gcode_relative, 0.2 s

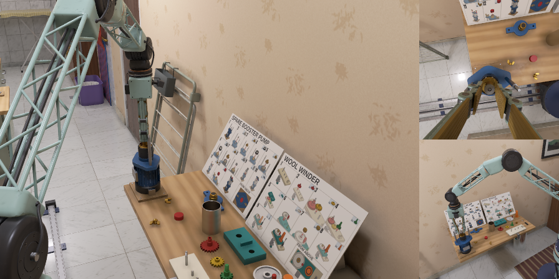R 959 185 260, 0 0 -100, -91 -42 0, 35. Base. Camera -425 -557 913, 87 29 -40, 32 -95 0

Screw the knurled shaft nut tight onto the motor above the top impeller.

G91 G1 X0.0 Y0.3 Z-0.1 A0.0 B0.0 C17.8 S34.6
